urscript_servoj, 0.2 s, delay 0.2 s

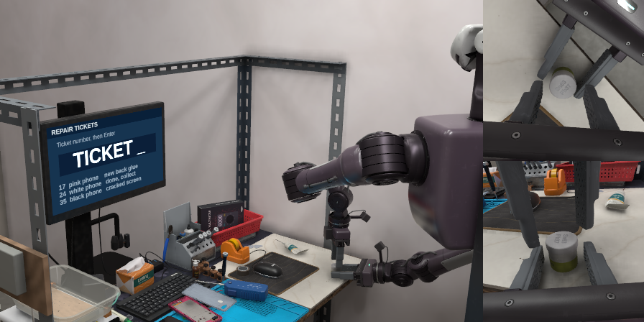R joints 27 4 -67 45 0 26 -154, 535 159 19, 49 86 -16, 87 -50 0, 46. L joints 61 27 -75 66 -79 -24 -150, 535 161 59, 0 0 -100, -100 6 0, 48. Torso joints 773. Camera -1103 719 850, 95 -14 -26, -14 -99 2
servoj([0.4784, 0.0633, -1.1666, 0.7939, -0.0081, 0.4611, -2.6842]) # right
rq_move(147) # right
servoj([1.0660, 0.4679, -1.3112, 1.1518, -1.3865, -0.4117, -2.6137]) # left
rq_move(144) # left
set_torso([0.773])

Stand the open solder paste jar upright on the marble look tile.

servoj([0.4783, 0.0627, -1.1668, 0.7965, -0.0079, 0.4584, -2.6842]) # right
servoj([1.0638, 0.4725, -1.3101, 1.1583, -1.3866, -0.4121, -2.6119]) # left
